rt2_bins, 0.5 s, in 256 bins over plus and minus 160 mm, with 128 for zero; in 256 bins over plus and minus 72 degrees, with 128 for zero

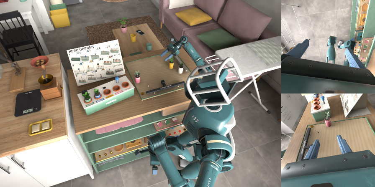R 246 -627 176, 76 43 -49, 49 -87 0, 54. L 340 250 178, 0 0 -100, 0 -100 0, 110. Base. Camera 384 665 1174, 3 -66 -75, -100 -3 -2

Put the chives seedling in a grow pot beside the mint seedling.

0 46 69 103 128 127 126 129 128 128 128 128 128 128 0 128 128 128
